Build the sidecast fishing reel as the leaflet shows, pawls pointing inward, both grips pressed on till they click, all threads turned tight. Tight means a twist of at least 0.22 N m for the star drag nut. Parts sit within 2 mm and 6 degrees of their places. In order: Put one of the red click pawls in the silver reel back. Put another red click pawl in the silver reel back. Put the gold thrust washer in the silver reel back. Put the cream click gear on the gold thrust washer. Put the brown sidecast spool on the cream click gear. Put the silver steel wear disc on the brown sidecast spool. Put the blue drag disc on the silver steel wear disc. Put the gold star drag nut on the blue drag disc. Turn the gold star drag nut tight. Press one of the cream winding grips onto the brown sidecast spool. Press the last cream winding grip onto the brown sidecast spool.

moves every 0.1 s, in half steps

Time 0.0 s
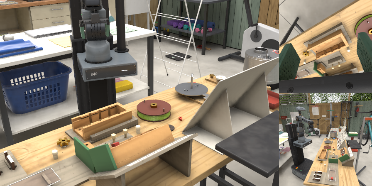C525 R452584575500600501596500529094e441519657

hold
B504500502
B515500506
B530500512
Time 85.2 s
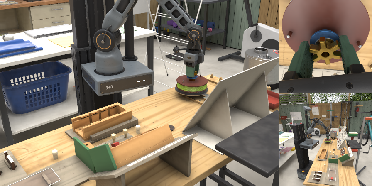C525 R561636594499600500562501579044e499530610

R500498500501610498500
R500498500501610498500
R500498500501612498500
R500498500501610498500
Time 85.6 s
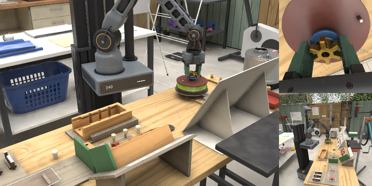C525 R561636594499600500598501520044e500530610

R500498500499610497500
R500498500499608497500
R500498500501610498500
R500498500501612498500
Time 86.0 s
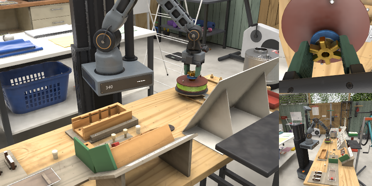C525 R560636594499600500576501436044e499530610

R500498500498602499511
R500498500498566499500
R500496500501526498500
hold
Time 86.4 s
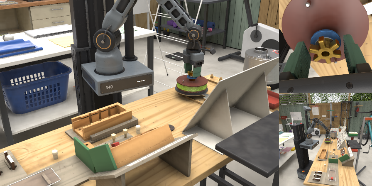C525 R561636594500600500545500411055e499530610

R500500500500496500500
R500502500498482499500
R500504500500464500500
R500502500500432500500
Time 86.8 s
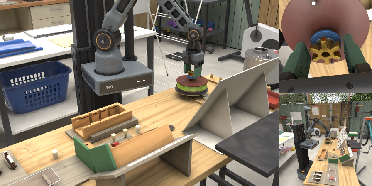C525 R561636594500600500562500421055e499530610

R500500500500404500500
R499500502498390499500
R498500499498388499500
R500500500500386500500
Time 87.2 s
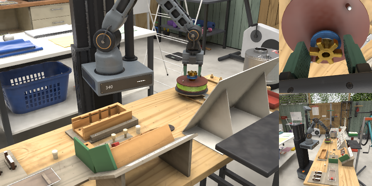C525 R560636594500600500599500489055e499530610

R500500500499386502500
R500500500499386502500
R500500500500388500500
R500500500500386500500
